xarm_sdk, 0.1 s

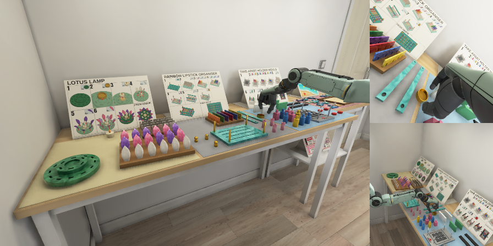R 769 53 62, 19 -5 -98, 98 12 18, 24, tips 20 26 149, 20 86 150, 8 52 90, -13 49 79. Base. Camera -69 758 357, 91 -23 -36, -25 -97 -2
arm.set_servo_cartesian([768.8, 52.9, 61.9, 169.4, 4.0, 96.5])
arm.set_gripper_position(181)
arm.move_thumb(19.5, 25.7, 148.7)
arm.move_index(20.0, 86.5, 149.7)
arm.move_middle(7.6, 52.1, 89.8)
arm.move_ring(-13.3, 48.6, 79.5)
base.move(0.0, 0.0, 0.0)

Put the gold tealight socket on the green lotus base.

arm.set_servo_cartesian([779.7, 57.0, 58.7, 175.4, 12.6, 97.3])
arm.set_gripper_position(269)
arm.move_thumb(19.4, 18.3, 148.7)
arm.move_index(19.1, 94.7, 149.7)
arm.move_middle(7.4, 52.2, 89.7)
arm.move_ring(-13.3, 48.6, 79.6)
